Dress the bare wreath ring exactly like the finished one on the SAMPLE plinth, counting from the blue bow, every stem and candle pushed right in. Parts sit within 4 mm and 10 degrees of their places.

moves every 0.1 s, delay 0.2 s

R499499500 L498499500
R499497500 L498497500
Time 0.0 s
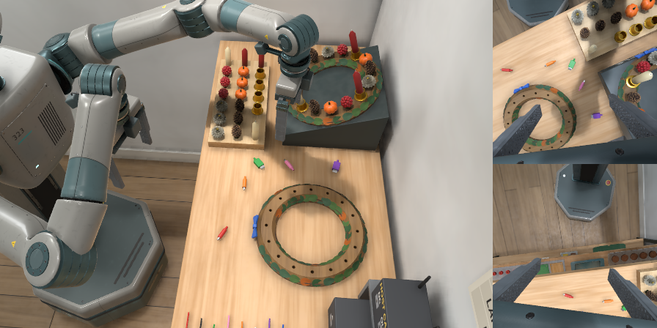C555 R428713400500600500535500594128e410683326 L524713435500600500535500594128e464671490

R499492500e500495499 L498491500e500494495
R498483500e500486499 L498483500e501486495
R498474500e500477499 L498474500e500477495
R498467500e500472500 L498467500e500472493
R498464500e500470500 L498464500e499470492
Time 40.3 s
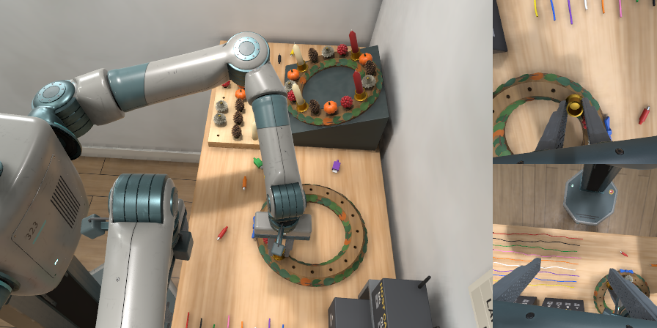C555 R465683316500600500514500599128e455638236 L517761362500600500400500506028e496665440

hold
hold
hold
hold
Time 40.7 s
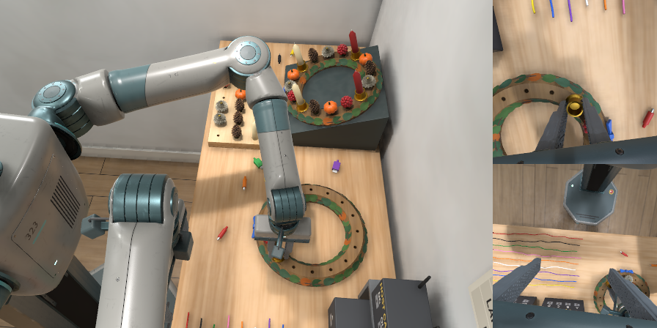C555 R465683316500600500514500599128e455638236 L517765362500600500400500506028e496668439

hold
L498500500500500500518
L498499500
L499498500
L499495500
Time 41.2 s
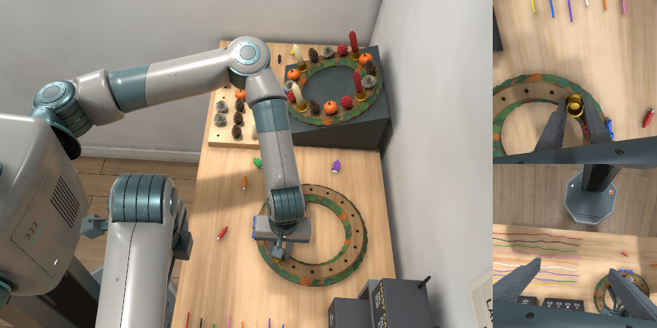C555 R465683316500600500514500599128e455638236 L517765362500600500400500506045e496668439

L499488501
L498477502
L496461510
L493449521
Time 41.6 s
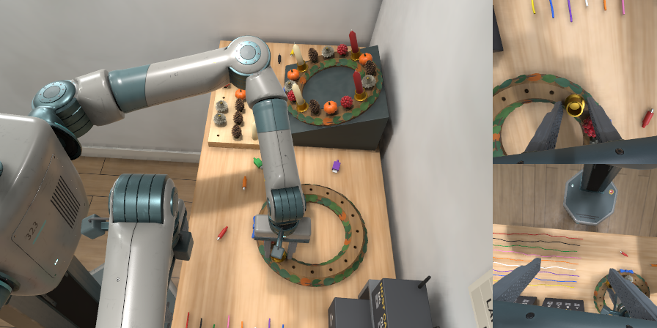C555 R465683316500600500514500599128e455638236 L517764362500600500400500506046e496667439

L489449538500505500500
L484456552500510500500e476476552
L481468563500514500500e471483560
L479478569500516500500
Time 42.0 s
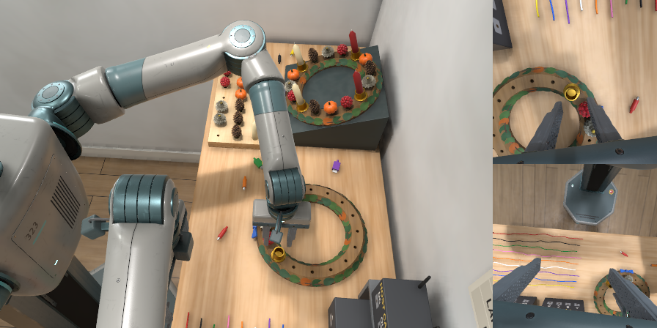C555 R465683316500600500514500599128e455638236 L516751367500600500400500507046e493660446

L478486572501516501500
L477491574501517501500
L477495574501517501500
L477498574501517501500e452510562
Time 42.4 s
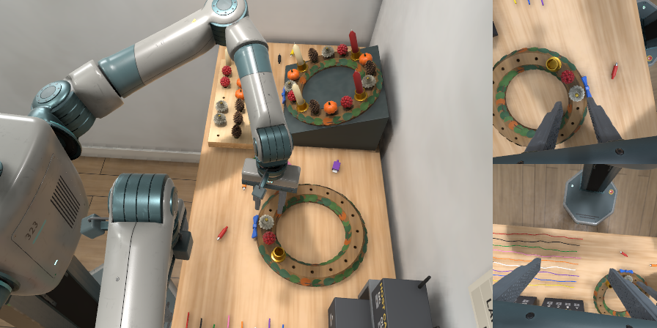C555 R465683316500600500514500599128e455638236 L510742388501600499403501523046e483656467

L477499574501516500500e448512559
L477499574501516500500e445513555
L477499573501516500500e442516552
L478499573500517501500
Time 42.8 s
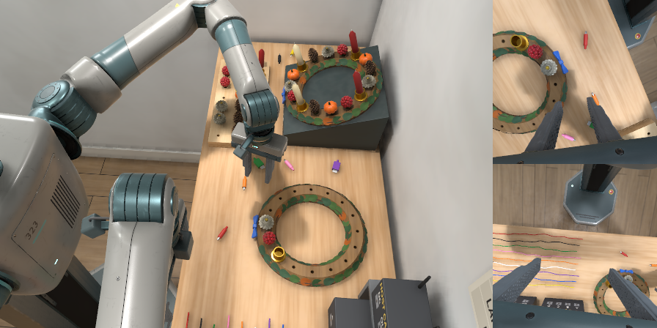C555 R465683317500600500514500599128e455638236 L504741411500600499409500541046e468659487

L477500573501517501500
L477500573501517501500
L477500573501516500500
L478501571501515500500
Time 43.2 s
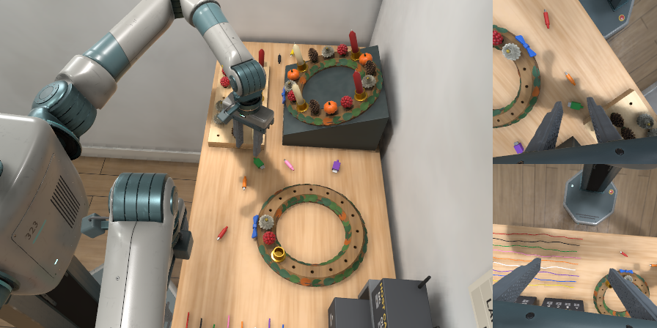C555 R465683317500600500514500599128e455638236 L497741435500600499418501557046e448665504

L481505560501511500500
L485509546
L491508527
L495505514
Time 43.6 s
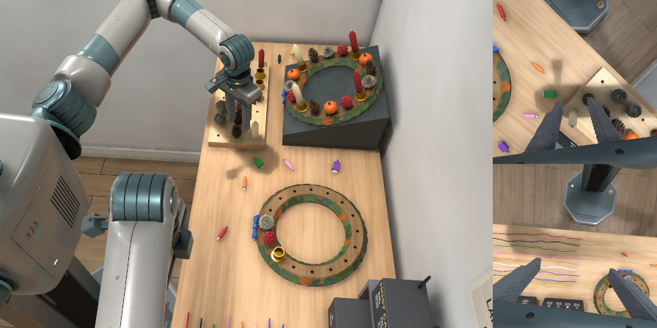C555 R465683317500600500514500599128e455638236 L490742457500600499428501570046e427674515

hold
hold
hold
L499499499
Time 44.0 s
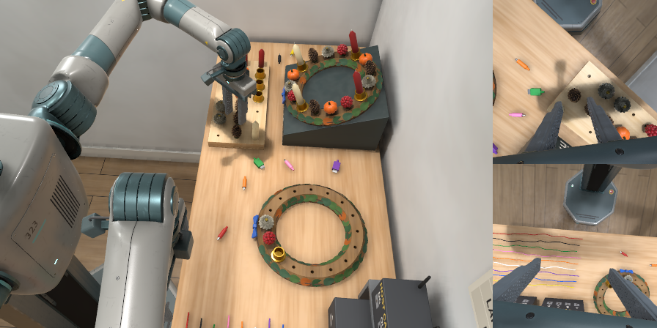C555 R465683317500600500514500599128e455638235 L488744464500600500430500571046e421677517

hold
hold
L500499498
hold
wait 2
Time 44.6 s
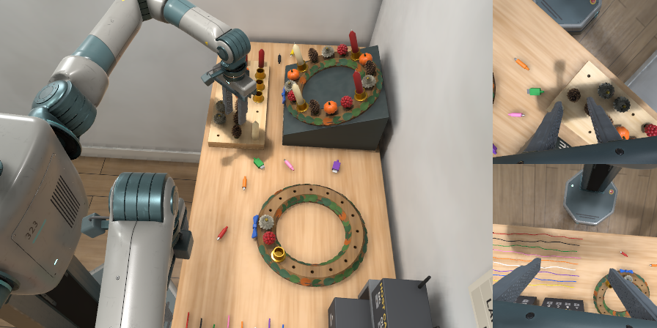C555 R465683317500600500514500599128e455638236 L488744464500600500430500571046e421677517

L499514499
L499529499
L499542499
L499545499
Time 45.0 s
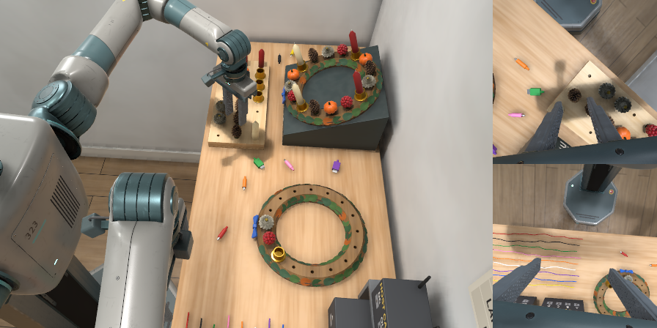C555 R465683317500600500514500599128e455638236 L488745464500600500430500571046e421677516

L499540499
L499531499
L498521499
L499513499
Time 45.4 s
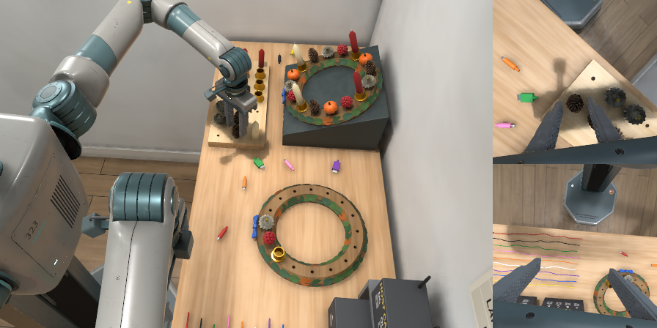C555 R465683317500600500514500599128e455638236 L489760464499600500430500571046e423678516

hold
L499502499
hold
hold
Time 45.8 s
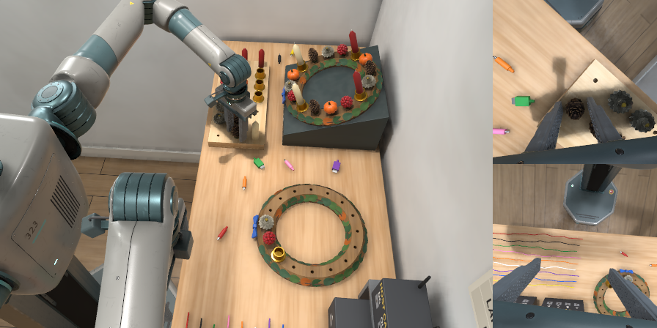C555 R465683317500600500514500599128e455638236 L489765464500600500430500571046e424679516

hold
hold
hold
L499498500
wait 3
L498499500500500500494
hold
hold
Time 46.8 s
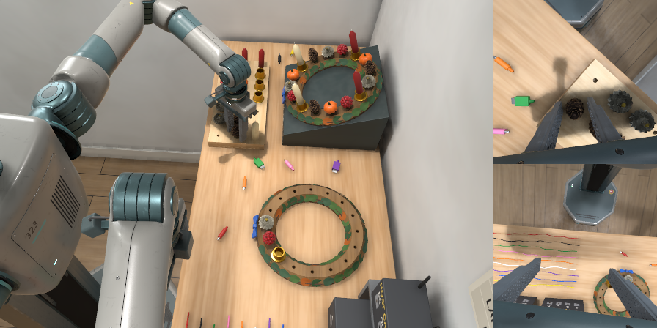C555 R465683317500600500514500599128e455638236 L488765464500600500430500571046e424679516

L499499499500500500494
hold
L499499499500500500494
hold
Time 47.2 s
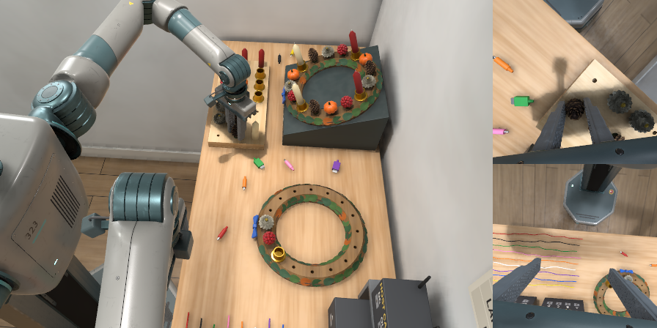C555 R465683317500600500514500599128e455638236 L488765464500600500430500571034e423679516

hold
L499498499500500500494
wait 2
L499482499
L500466498
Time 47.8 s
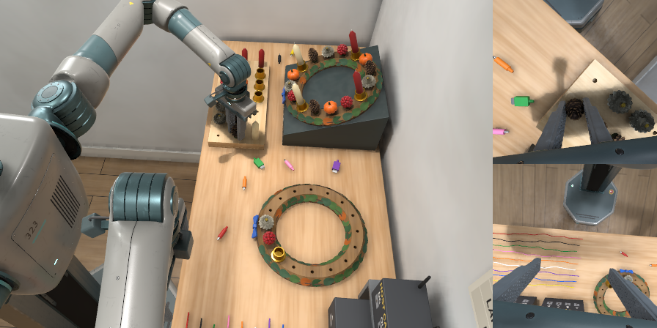C555 R465683317500600500514500599128e455638236 L488765464500600500430500571031e423679516

L502449489e505488498
L506443477500501500500e518482493
L512449461501506500500e536474487
L517460447501512500500
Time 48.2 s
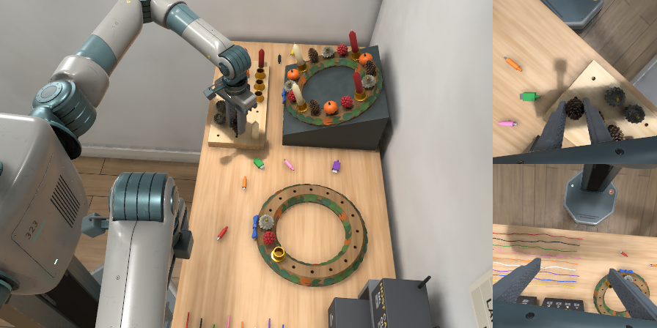C555 R465683317500600500514500599128e455638235 L489757463500600499429500571031e423678516

L521473438501517500500
L522482432500519500500
L523489430499519500500
L523493429499519500500e565476455
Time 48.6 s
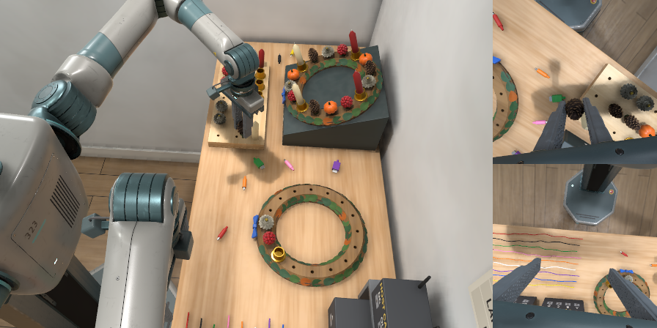C555 R465683316500600500514500599128e455638235 L495742447500600501439499579031e436670511

L523496429499519500500e563478451
L523498428499519500500e561481447
L523499428499519499500e557486445
L524499428499519499500e554489442
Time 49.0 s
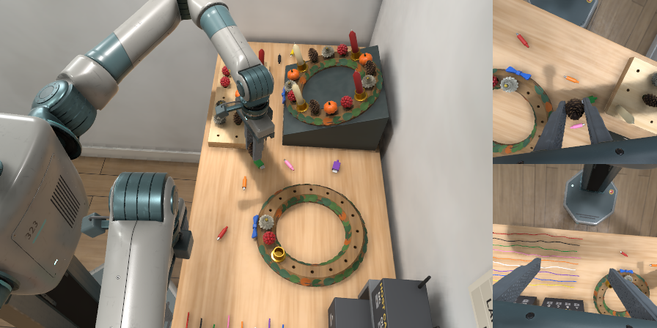C555 R465683317500600500514500599128e455638236 L502740425499600501457499590031e456662498

L523499428499519499500e550491440
L523499428499519499500
L523499429499519499500
L524499429499519499500
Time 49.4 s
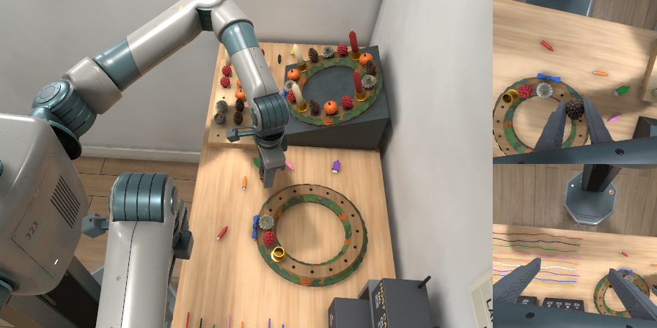C555 R465683317500600500514500599128e455638236 L510741402500600500476500597031e473657480

L524499429500519500500
L524499429500519500500e533501430
L523499428500519499500
L523501431499518499500
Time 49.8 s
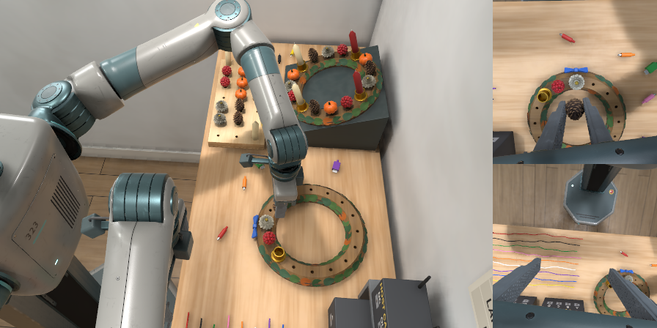C555 R465683316500600500514500599128e455638236 L518741380499600500497500600031e486657460

L518505441499513499500
L514509455
L508508473
hold
